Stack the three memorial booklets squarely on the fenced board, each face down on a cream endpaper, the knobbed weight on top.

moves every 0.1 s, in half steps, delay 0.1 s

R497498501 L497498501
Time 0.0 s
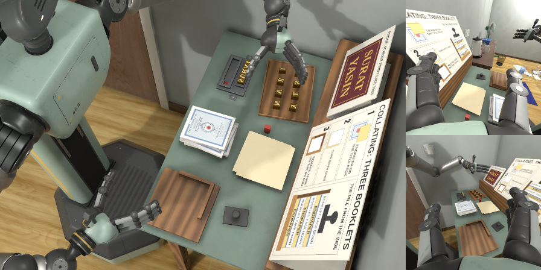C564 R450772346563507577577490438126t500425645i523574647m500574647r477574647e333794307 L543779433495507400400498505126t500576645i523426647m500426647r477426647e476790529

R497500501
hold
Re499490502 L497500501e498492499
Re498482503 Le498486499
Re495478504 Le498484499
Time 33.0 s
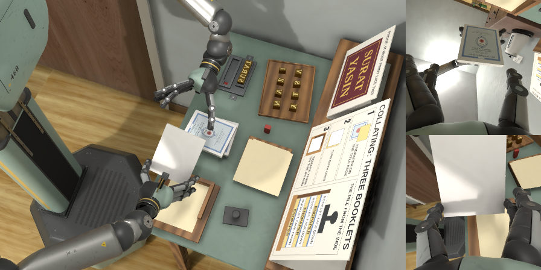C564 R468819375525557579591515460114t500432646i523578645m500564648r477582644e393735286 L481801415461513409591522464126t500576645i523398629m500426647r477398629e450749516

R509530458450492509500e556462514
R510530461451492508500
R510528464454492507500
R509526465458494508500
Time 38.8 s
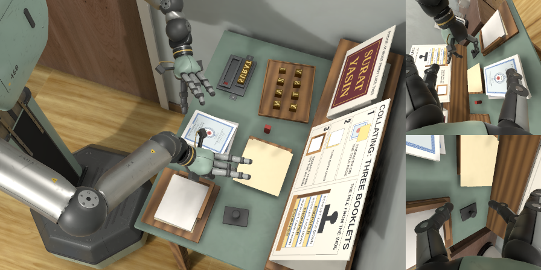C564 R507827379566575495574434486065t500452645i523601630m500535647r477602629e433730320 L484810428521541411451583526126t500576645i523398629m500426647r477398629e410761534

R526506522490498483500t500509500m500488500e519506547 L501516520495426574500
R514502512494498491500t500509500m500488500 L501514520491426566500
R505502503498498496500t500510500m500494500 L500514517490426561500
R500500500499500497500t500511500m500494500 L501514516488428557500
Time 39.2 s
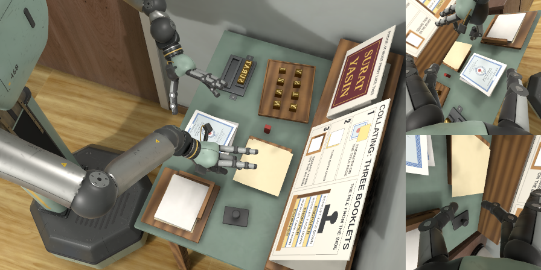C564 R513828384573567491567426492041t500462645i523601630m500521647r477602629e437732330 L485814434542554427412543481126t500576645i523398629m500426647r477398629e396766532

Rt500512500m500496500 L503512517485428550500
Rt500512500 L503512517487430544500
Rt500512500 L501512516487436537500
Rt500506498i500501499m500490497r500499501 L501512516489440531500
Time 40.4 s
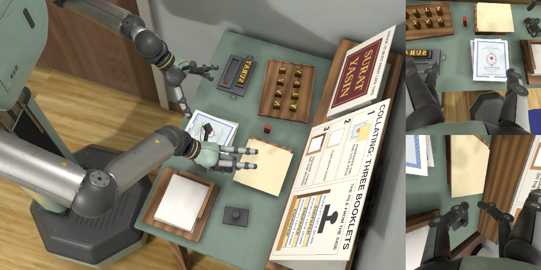C564 R513828384574567491566426492015t500482645i523601631m500515647r477602630e437732330 L487822443560574471457500410126t500576645i523398629m500426647r477398629e379779513

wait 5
R498498496 L497498498
hold
R497500498
hold
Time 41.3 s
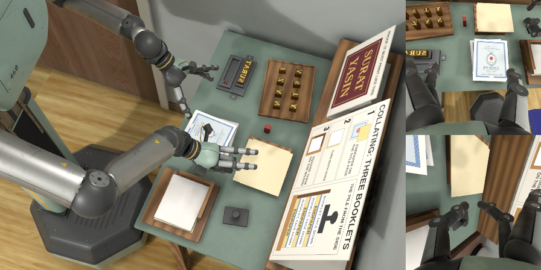C564 R513828383574567491566426492015t500482645i523601631m500515647r477602630e437732330 L487822443560574471456500410126t500576645i523398629m500426647r477398629e379779512

hold
R492522504
R487548508
R487554508
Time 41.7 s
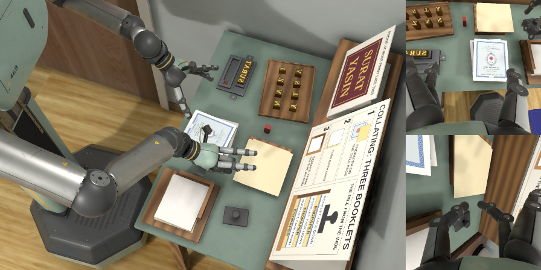C564 R512833384574567491567426492015t500482645i523601631m500515647r477602630e437733331 L487822443560574471457500410126t500576645i523398629m500426647r477398629e379779512

R490548508e500524529
R493542503
R497534501
R505524496
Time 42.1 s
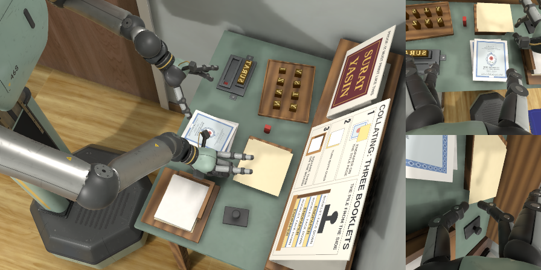C564 R511843385574567491566426492015t500482645i523601631m500515647r477602630e436739337 L487822443560574471457500410126t500576645i523398629m500426647r477398629e379779512

R513516495
R517508492
R519498494
R513482495
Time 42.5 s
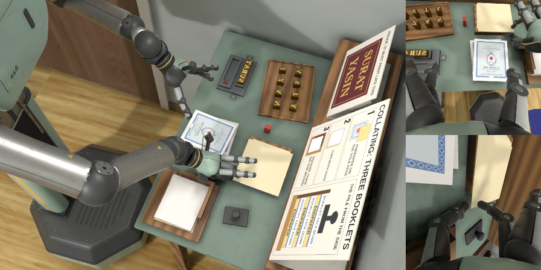C564 R514847384574567491566426492015t500482645i523601631m500515647r477602630e435742340 L487822443560574471457500410126t500576645i523398629m500426647r477398629e379779512

R504470498500498500500t500501500i500502498m500498500r500501499
R498476499496488495500m500497499
R496488499492478490500t500504499i500499500m500493498r500498501e502488487
R494494501491474489500t500502500i500503498m500497500r500501499e497496486
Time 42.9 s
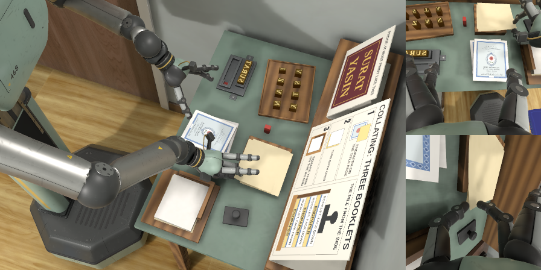C564 R516842384576565494565424498013t500483645i523600632m500513646r477601630e436739338 L487822443560574471457500410126t500576645i523398629m500426647r477398629e379779512

R493494500492474487500t500504501m500497501e496496485
R493494500492474487500t500504501m500497501e496500488
R494494498491476489500t500504500m500495500e495502489
R497492501494484491500t500506500m500494500
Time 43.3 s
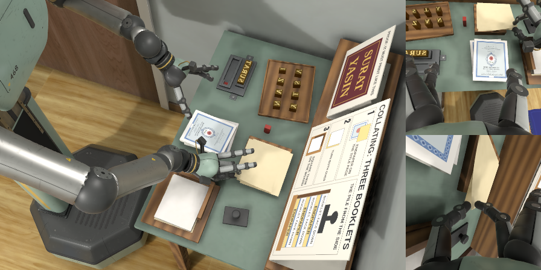C564 R515841385581558505557419516004t500487645i523601631m500509647r477600631e435738334 L487822443560574471456500410126t500576645i523398629m500426647r477398629e379779512

R499490502t500505500m500495500e496504492
R502486501t500505500m500495500e493506485
R502482501t500506499m500494499e491504484
R513462506505502493500t500507499e489504480
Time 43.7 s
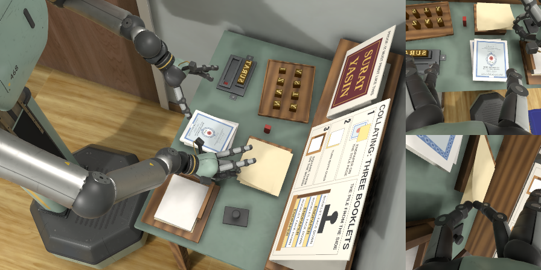C564 R515839385583556508553418520000t500490646i523601631m500506648r477601631e434739332 L487822443560574471457500410126t500576645i523398629m500426647r477398629e379779512

R523440513509504487500t500505498m500493497e489508480
R526430515510506482500t500509496i500499501m500487494r500499501e488510482
R526430515510504482500i500495504r500496504e487512487 Le508498503
R514458507505502489500i500494505r500494505e492508494
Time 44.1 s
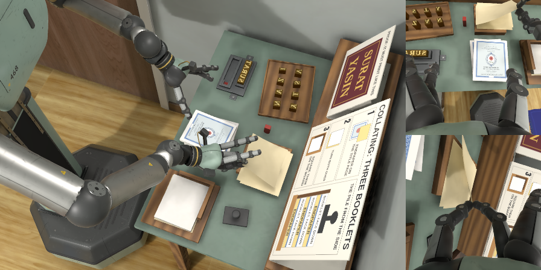C564 R520826388588547509546412513000t500490646i523600631m500506648r477600632e432740328 L487822443560574471457500410126t500576645i523398629m500426647r477398629e379779512

Rt500509496i500494505r500494505e497504501
R497498501i500494504r500495504
Ri500496503
Ri500497502
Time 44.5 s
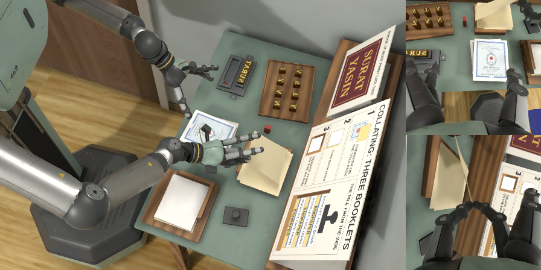C564 R522823389589544509543411511000t500490646i523592638m500506648r477593637e431741326 L487822443560574471457500410126t500576645i523398629m500426647r477398629e380779513

Ri500496502r500499501
Ri500498501
Ri500497502
Ri500496502
hold
R500492500501500498500
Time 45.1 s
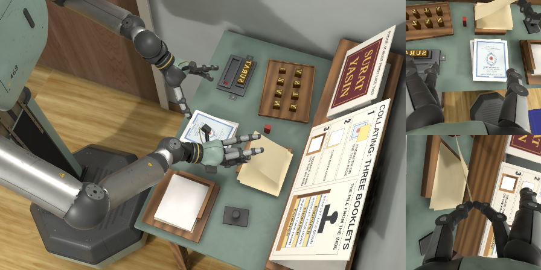C564 R522823389589544509543410511000t500490646i523587641m500506648r477591638e431741326 L487822443560574471457500410126t500576645i523398629m500426647r477398629e380779513

R514462507506502492500i500497501
R523430513509504487500
R507414505509504487500e508466481
R479418488508504488500e504456466
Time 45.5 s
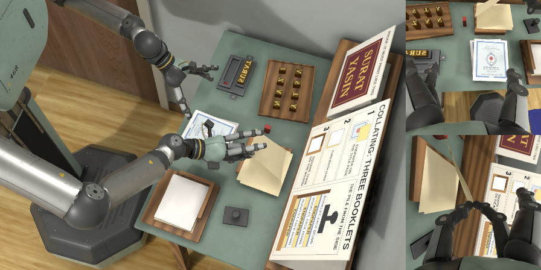C564 R525815391592539509538408507000t500490646i523583643m500506648r477591638e432739326 L487822443560574471457500410126t500576645i523398629m500426647r477398629e380779513

R448432474e484468445
R421450460e459494429
R410474455e440518428
R402488455501498498500e429538434
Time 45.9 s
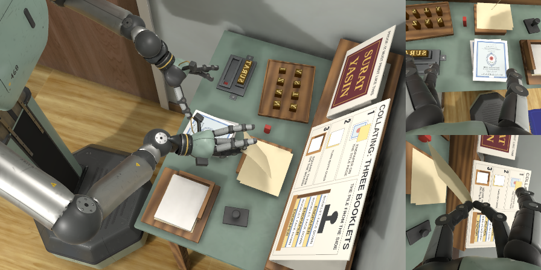C564 R515800386593535509535406503000t500490646i523582643m500506648r477592638e429732314 L487822443560574471456500410126t500576645i523398629m500426647r477398629e380779513

R404498456e422546444
R402504455e417546451
R401504457e414542456
R403504458e421530460
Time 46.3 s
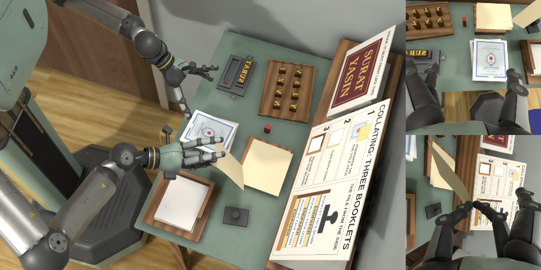C564 R494799375593535510535406503000t500490646i523582643m500506648r477592638e412741301 L487821443560574471456500410126t500576645i523398629m500426647r477398629e380779513

R401504457e418522461
R401508457498498499500e407520463
R410522458e404522471
R419538462e419518481
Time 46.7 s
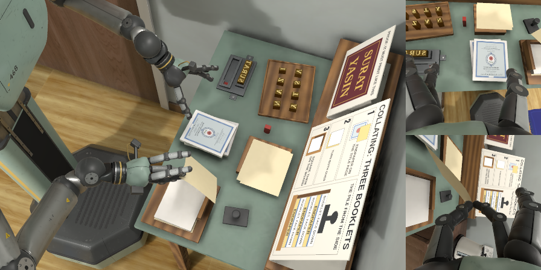C564 R473800366593535511535406504000t500491646i523582643m500506648r477592638e393746291 L487821443560574471456500410126t500576645i523398629m500426647r477398629e380779513

R435556468e435518492
R449568472499500502500e447520500 L499500497
R460572477499500509500e468514500 L504510481502500501500
R467572480499500516500e487502498 L510520464502500504500
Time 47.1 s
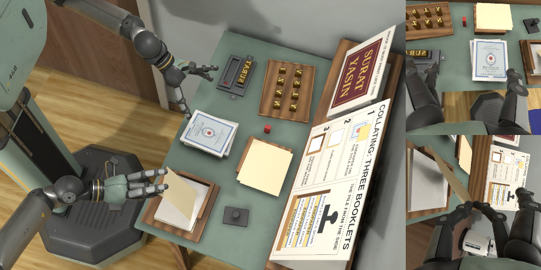C564 R459811358593535510535406504000t500491646i523582643m500506648r477592638e378750288 L487821442560574471457500410126t500576645i523398629m500426647r477398629e380779513

R477568484498500521500e498498499 L512526455502498504500
R483566489498500521500e504500501 L510526454502498504500
R489558495498500513500e507508507 L508524457502500504500
R493554500500500507500e510516514 L510522456502500504500
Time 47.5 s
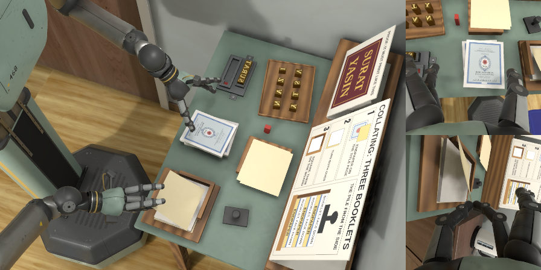C564 R454827354588547510547412505000t500491646i523582643m500506648r477592638e376750288 L490827433558577473457500410126t500576645i523398629m500426647r477398629e386783506

R497552505 L510524456502498504500
R498546503 L508524460
R499526502 L504514476501500503500
R499506502 L499502494
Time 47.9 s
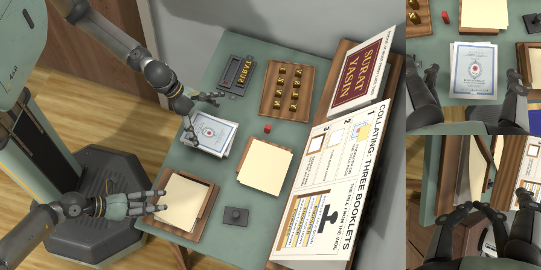C564 R453839354586550510549413505000t500491646i523582643m500506648r477592638e378755292 L492833423556578474458500409126t500576645i523398629m500426647r477398629e392785499

hold
hold
hold
hold
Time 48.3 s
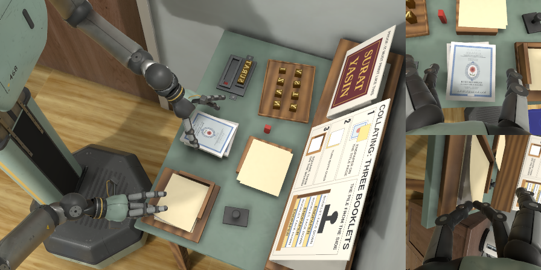C564 R453840354586550510550413505000t500491646i523582643m500506648r477592638e378755292 L492833422555579474458500409126t500576645i523398629m500426647r477398629e393786498

hold
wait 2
R499498504 L501500503
hold
L499498502
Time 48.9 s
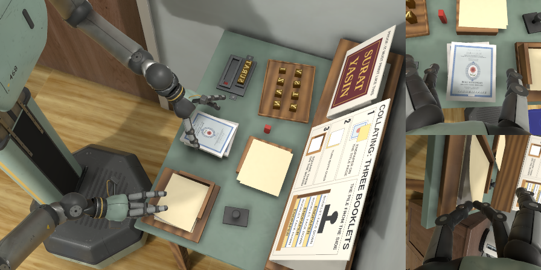C564 R453840354586550510550413505000t500491646i523582643m500506648r477592638e378756292 L493833423555579474458500409126t500576645i523398629m500426647r477398629e393786498

hold
hold
L499520502
R498498499 L499540502
R500498500500498500500 L499538502e505498503
